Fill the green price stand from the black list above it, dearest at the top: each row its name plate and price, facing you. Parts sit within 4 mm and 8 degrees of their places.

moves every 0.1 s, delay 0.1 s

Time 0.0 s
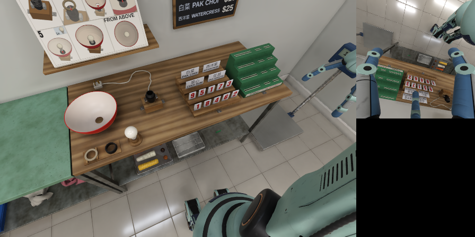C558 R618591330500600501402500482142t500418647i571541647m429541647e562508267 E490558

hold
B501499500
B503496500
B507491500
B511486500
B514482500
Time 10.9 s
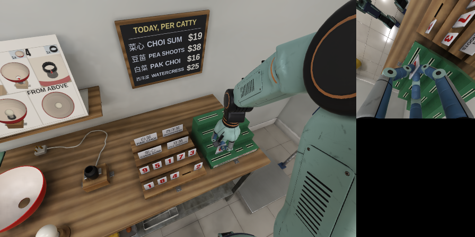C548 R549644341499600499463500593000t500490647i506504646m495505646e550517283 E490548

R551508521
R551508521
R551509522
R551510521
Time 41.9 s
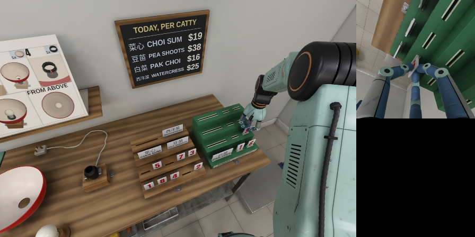C548 R588653374502600499460502592011t500483647i510506645m489506646e566538308 E490548

R490474495i504502501m497502501
R480476490
R468483482
R457491476
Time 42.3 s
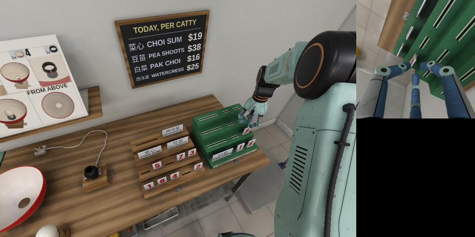C548 R583642372502600499460502592023t500480647i517510646m483510646e563532303 E490548

R452499474500501500500
R452504475
R452506475
R452506474
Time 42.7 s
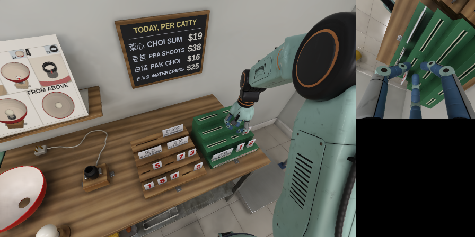C548 R564641361502600499461502592023t500480647i517510646m483510647e554524294 E490548

R453506474
R452506474
R452506474500501501500
R451506474
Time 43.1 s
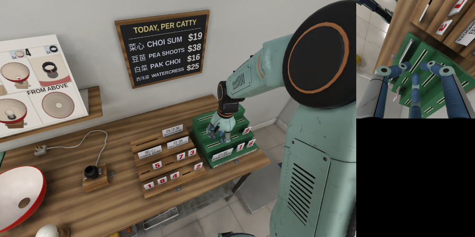C548 R542644349503600499461502592023t500480647i517510646m483510647e547520288 E490548

R452506473
R452506474
R452506475
R452506475
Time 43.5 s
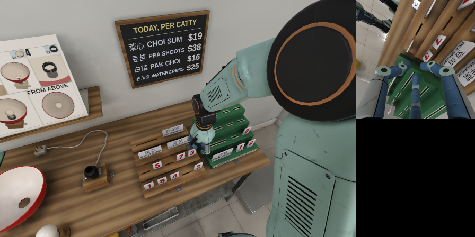C548 R521646337502600500462501592023t500480647i517510646m483510647e539519284 E490548

R452507474500500501500
R452506474500501502500
R452506475
R453506475
